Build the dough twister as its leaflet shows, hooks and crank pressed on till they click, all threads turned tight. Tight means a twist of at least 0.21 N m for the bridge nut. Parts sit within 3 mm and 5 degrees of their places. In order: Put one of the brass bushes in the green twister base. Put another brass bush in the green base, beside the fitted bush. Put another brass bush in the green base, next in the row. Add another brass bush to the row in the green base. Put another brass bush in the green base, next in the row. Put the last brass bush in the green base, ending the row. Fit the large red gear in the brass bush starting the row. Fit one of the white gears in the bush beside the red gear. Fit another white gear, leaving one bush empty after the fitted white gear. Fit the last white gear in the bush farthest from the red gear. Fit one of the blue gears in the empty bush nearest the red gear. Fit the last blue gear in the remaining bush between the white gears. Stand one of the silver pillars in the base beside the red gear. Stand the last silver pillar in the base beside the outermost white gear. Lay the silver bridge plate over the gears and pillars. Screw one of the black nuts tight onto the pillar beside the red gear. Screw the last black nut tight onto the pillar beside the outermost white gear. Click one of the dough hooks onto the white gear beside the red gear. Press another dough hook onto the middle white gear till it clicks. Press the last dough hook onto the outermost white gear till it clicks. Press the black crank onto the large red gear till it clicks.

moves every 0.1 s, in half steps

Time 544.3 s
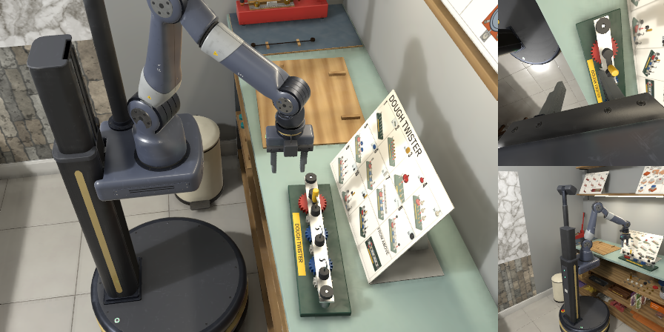C545 R525746491500600500600500502060e461642525

hold
hold
hold
hold
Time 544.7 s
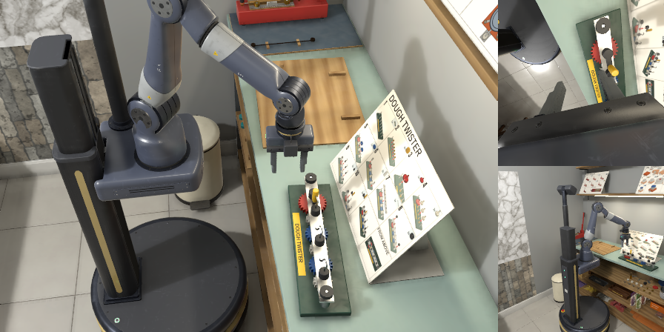C545 R525746491500600500600500502060e461642525

done
